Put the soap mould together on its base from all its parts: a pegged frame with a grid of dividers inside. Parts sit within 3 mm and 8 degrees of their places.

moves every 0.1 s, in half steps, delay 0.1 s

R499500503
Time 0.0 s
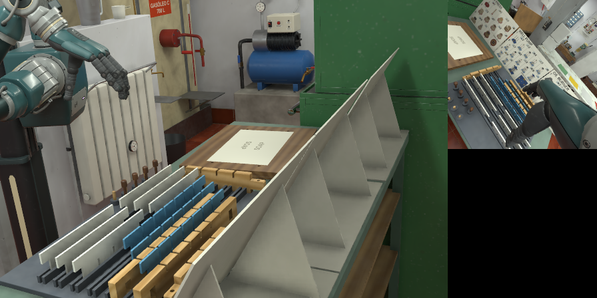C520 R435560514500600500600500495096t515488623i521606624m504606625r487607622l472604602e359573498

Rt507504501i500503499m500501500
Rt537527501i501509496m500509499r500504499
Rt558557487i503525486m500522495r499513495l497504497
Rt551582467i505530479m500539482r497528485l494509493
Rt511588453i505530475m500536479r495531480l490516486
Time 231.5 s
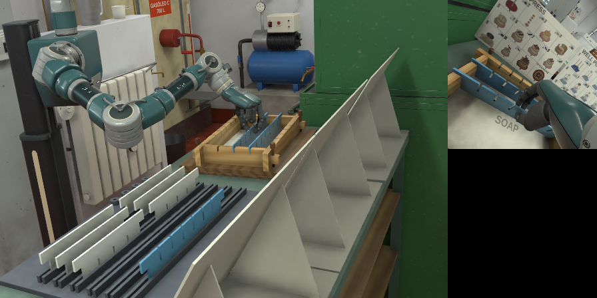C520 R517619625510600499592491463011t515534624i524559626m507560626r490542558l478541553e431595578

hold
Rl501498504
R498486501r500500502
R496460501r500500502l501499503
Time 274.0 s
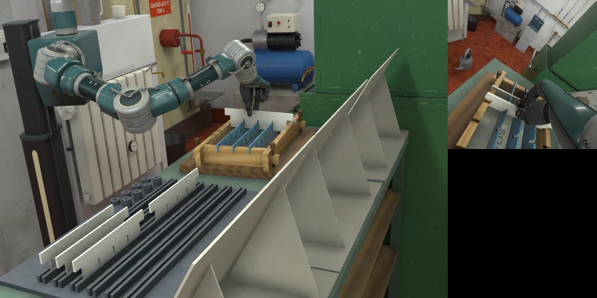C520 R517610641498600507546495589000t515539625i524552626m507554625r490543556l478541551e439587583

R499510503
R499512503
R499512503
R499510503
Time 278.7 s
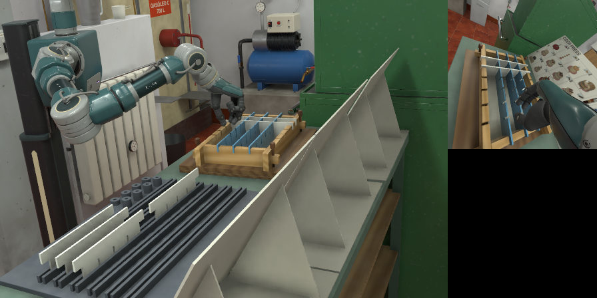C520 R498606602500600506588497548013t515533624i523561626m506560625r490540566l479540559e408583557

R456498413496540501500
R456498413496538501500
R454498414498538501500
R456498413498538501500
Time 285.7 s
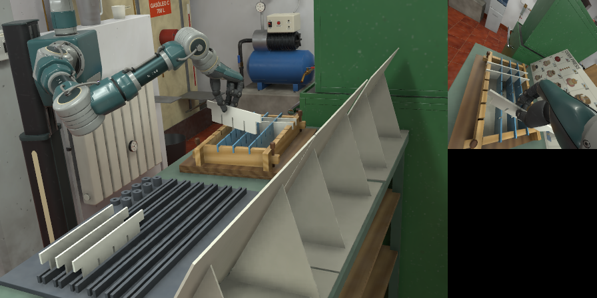C520 R500596606502600504575496566000t515539624i524553625m506554625r490543556l478542551e412579558

R534500581499458498500
R536502581499460498500
R533508578500462500500
R527516565502468499500
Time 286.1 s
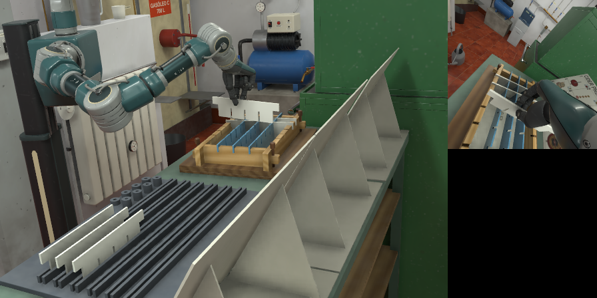C520 R508596622502600505553495585000t515539624i524553625m506554625r490543556l478542551e428580569

R519524546501476497500e534504533
R508518525
hold
hold
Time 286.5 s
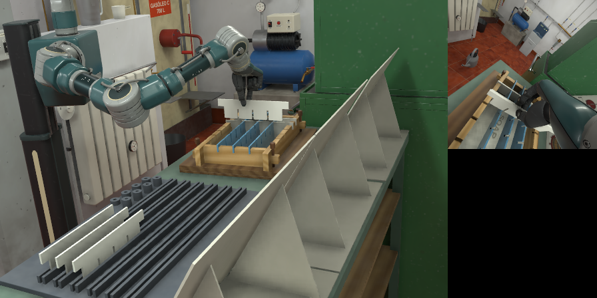C520 R513600632501600505537494593000t515539624i524553625m506554625r490543556l478542551e435581576

R498498501500500500500
R499500503
R499502503
R501514504497504497500
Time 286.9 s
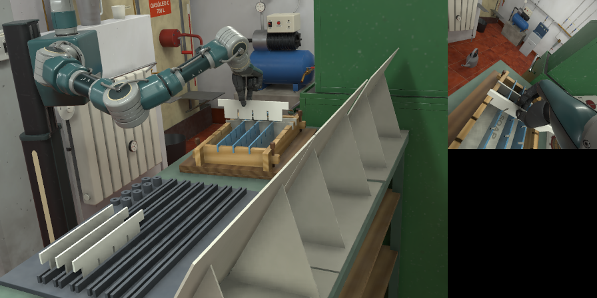C520 R513600631502600506537494593000t515539624i524553625m506554625r490543556l478542551e435581576

R501524504494506495500
R499520504
hold
R499500503500502500500
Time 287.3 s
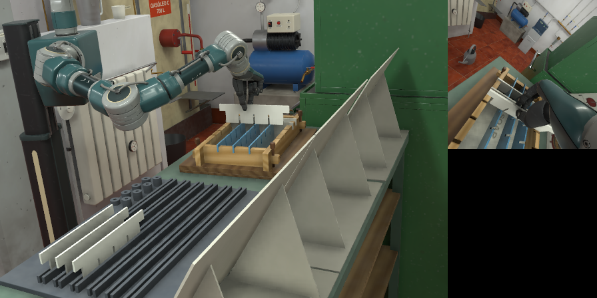C520 R513604632503600503540496592000t515539624i524553625m506554625r490543556l478542551e434583576

hold
R497498503500500500500
R497498503
hold
hold
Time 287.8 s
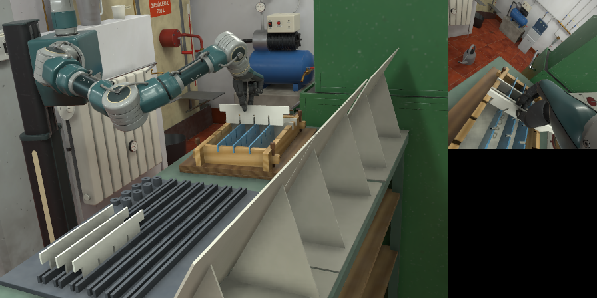C520 R513604632503600503540496591000t515539624i524553625m506554625r490543556l478542551e434583576

R497504503
R497508503
R497510503
R499510503
R499512503
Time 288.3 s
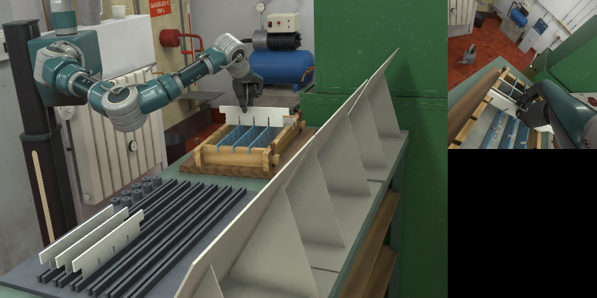C520 R513605632503600503540495591000t515539624i524553625m506554625r490543556l478542551e434584576

R499512503
R497510503t503513496
R496510501
R498510501
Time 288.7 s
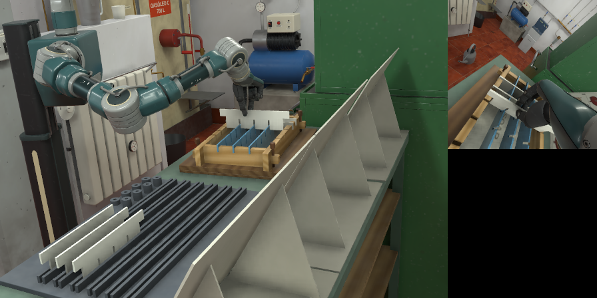C520 R513608632503600504540495592000t515539624i524553625m506554625r490543556l478542551e434585576

R499510503
R499510503
R497512503
R499512503
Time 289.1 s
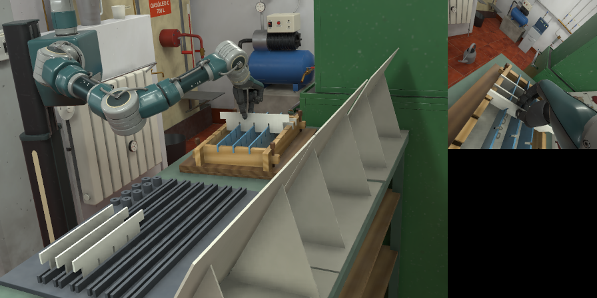C520 R513610632503600504540495591000t515539624i524553625m506554625r490543556l478542551e433586576

R499510503
R499510503
R497510503
R497510503
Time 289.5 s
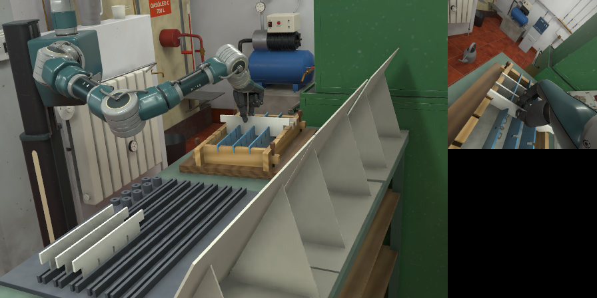C520 R513613632503600504540495591000t515539624i524553625m506554625r490543556l478542551e433587576

R498510501
R498510501
R499510503
R499510503
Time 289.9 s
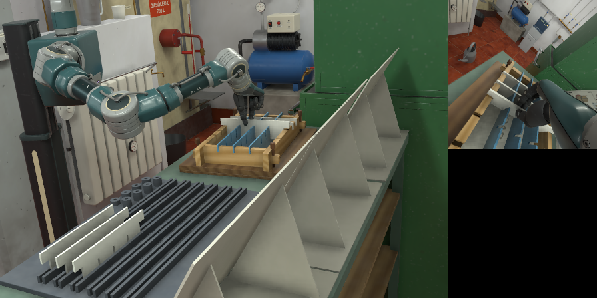C520 R513615632503600503540495591000t515539624i524553625m506554625r490543556l478542551e432588576

R499512503
R497510503
R497510503
R499510503
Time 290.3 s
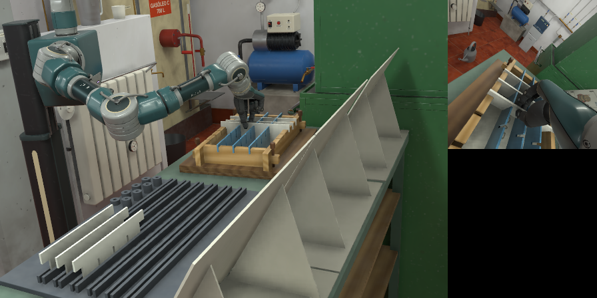C520 R513618632503600504540495591000t515539624i524553625m506554625r490543556l478542551e432589576

R499510503
R499506503
hold
hold
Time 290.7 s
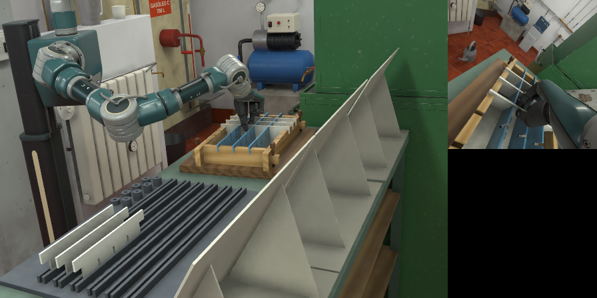C520 R513619632504600504540495591000t515539624i524553625m506554625r490543556l478542551e432590576

Rt501507498i499496499m500497499
Rt499500500i500500501m500499500
Rt500499500i500501500m500501500
R497502503500500500500t500498500i500502500m500502500
Rt500498500i500502499m500503500
Rt500498500i500503500m500503500
Rt500497500i500504500m500503500
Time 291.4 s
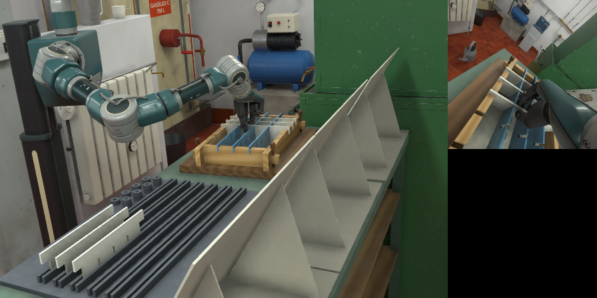C520 R513620632503600504540495591005t515536624i524555625m507556625r490543556l478542551e431590576

Ri500504500m500503500r500498504l501498502
Rr500499503l500499503
Ri500502500r500498507l501498505
Rr500500504l500499503
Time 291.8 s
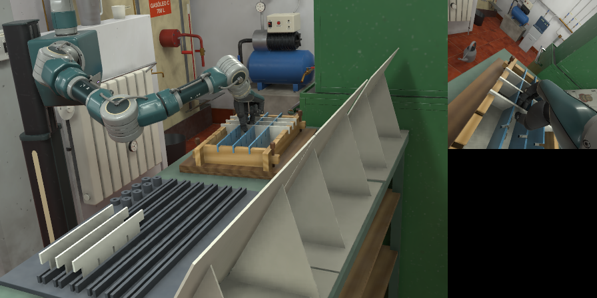C520 R513620632503600504540495591011t515534624i524559625m507560625r490542559l478541553e431590576

Ri499501500r500500504
R498484501r500500502l500500502
R498458501r500500502
R487440485500506500500r500500502
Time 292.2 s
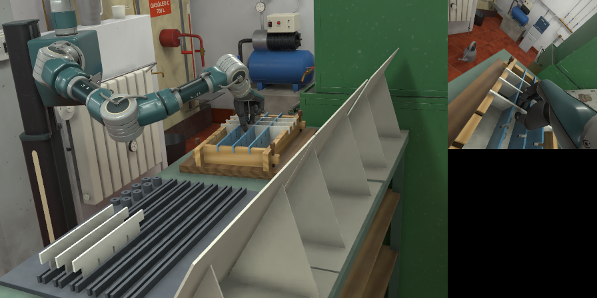C520 R513618632503600504540495591012t515533624i523560625m507560625r490541564l478540557e432590576

R467438456500516500500r500500502l500500502e468468458
R449452424500526500500r500499501e438474438
R440470410500530500500r500499501
R437488407501532502500
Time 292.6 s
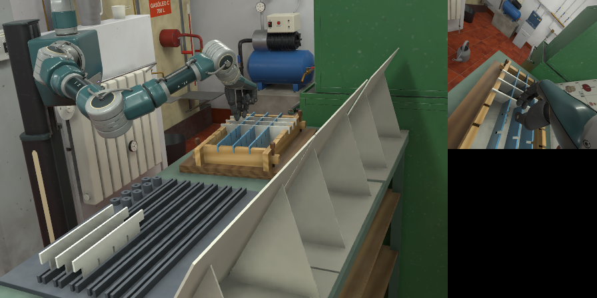C520 R506607621504600503551495586012t515533624i523560625m507560625r490541566l478540559e425585568

R437496407501532502500l501499501
R435500407499532503500
R435500407499532503500
R437498407501532502500
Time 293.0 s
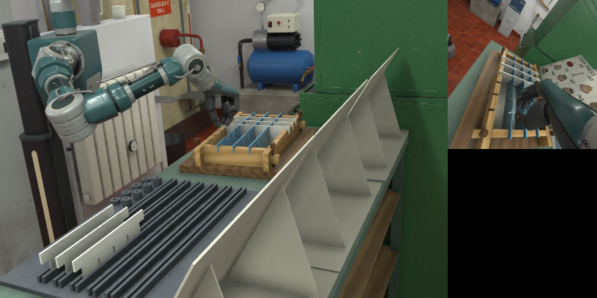C520 R493607601503600503569496572012t515533624i523560625m507560625r490540566l479539560e406582556

R436498405501532502500
R437498407501532502500
R435500407498532501500
R437498407498532501500
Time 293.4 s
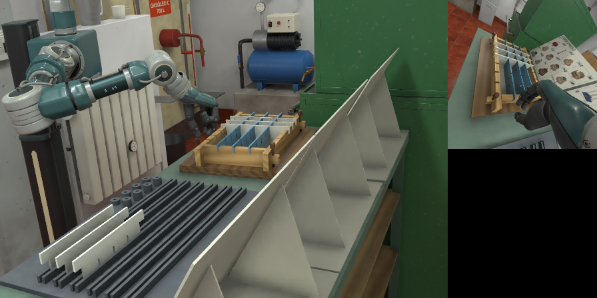C520 R482607584503600503583496556012t515533624i523560625m507560625r490540566l479539560e384573549

R436498405501532502500
R437498407501532502500
R437498407501532502500e425436513
R435498407498532501500e432448517
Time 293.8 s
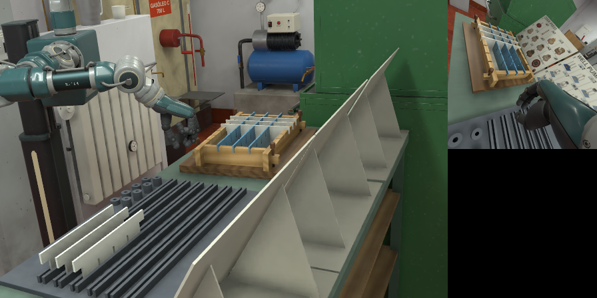C520 R468607562502600502594497533012t515533624i523560625m507560625r490540566l479539560e365558549

R437498407500532500500e441456519
R437498407501532502500
R437498407501532502500
R437498407499532503500
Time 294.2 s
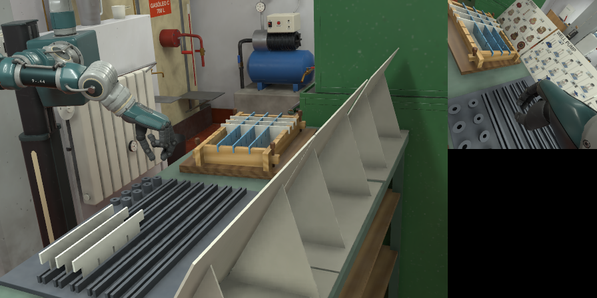C520 R456607542502600502599498511012t515533624i523560625m507560625r490540566l479539560e352548553

R435498407499532503500
R435500407500532500500
R437500407500532500500
R437500407501532502500
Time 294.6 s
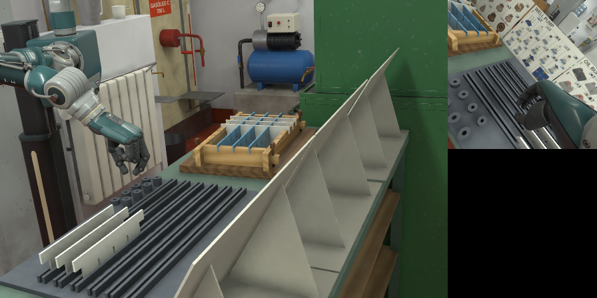C520 R443607522502600502599498488012t515533624i523560625m507560625r490540566l479539560e345543556

R437500407499532503500
R439508408499532503500
R440518410498532501500
R452532427500526500500
